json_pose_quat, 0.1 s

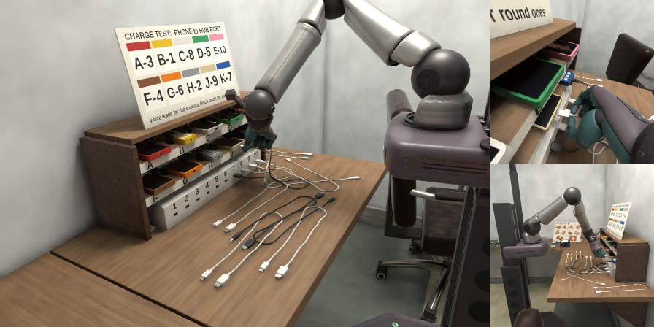R 555 -44 101, 47 -7 -88, -14 -99 0, 0, tips 17 36 107, 19 55 109, 6 44 74, -10 40 66, -21 40 60. Base. Camera 111 922 479, 40 -84 -37, -91 -41 -5
{"arm": {"position": [0.555, -0.044, 0.101], "rotation": [0.019, 0.967, -0.070, 0.246], "gripper": 0.000, "thumb": [0.017, 0.036, 0.107], "index": [0.019, 0.055, 0.109], "middle": [0.006, 0.044, 0.074], "ring": [-0.010, 0.040, 0.066], "little": [-0.021, 0.040, 0.060]}, "base": [0.000, 0.000, 0.000]}

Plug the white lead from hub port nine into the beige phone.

{"arm": {"thumb": [0.017, 0.033, 0.106], "index": [0.019, 0.050, 0.107], "ring": [-0.010, 0.040, 0.065], "little": [-0.022, 0.040, 0.059]}}
